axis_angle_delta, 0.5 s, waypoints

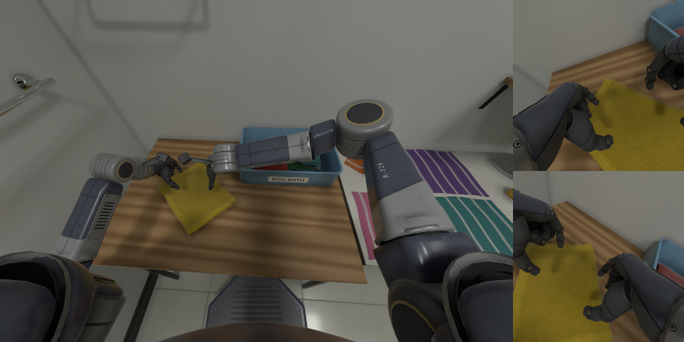R 478 172 94, -13 30 -95, 98 19 -7, 42, tips 15 7 124, 15 86 125, 7 43 74, -10 40 66, -22 39 60. L 481 294 92, -1 -27 -96, -99 -15 5, 42, tips 15 -7 124, 15 -86 125, 7 -43 74, -10 -40 66, -22 -39 60. Base. Head 0 52. Camera 108 2 615, 61 0 -79, 0 -100 0

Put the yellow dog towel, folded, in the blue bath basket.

right position: 1.4 2.2 -1.8; rotation: 0.14 -0.10 0.99 20.6; gripper: 4.7; thumb: 0.0 -0.4 0.0; index: 0.0 0.4 0.0; middle: 0.0 0.0 0.0; ring: 0.0 0.0 0.0; little: 0.0 0.0 0.0
left position: -4.1 0.5 -1.7; rotation: -0.09 -0.16 0.98 22.1; gripper: 4.7; thumb: 0.0 0.4 0.0; index: 0.0 -0.4 0.0; middle: 0.0 0.0 0.0; ring: 0.0 0.0 0.0; little: 0.1 0.0 0.0
base: 0.0 0.0 0.0
